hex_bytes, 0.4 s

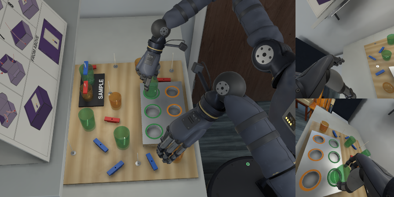R 8 1042 821, 0 100 0, -47 0 -88, 34, tips 15 12 125, 15 78 126, 6 45 63, -10 43 55, -22 42 51. L 82 795 426, 0 100 0, 89 0 45, 96, tips 15 12 123, 21 -106 124, 4 -106 125, -13 -107 122, -28 -104 102. Camera 1140, 0 81 58, 100 0 0

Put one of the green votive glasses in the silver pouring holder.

8017FB7FA800800800A357FF74C80F7F38AF811800800800800800800800800800800800800800800800000800800800800800800800800800800800800800800800
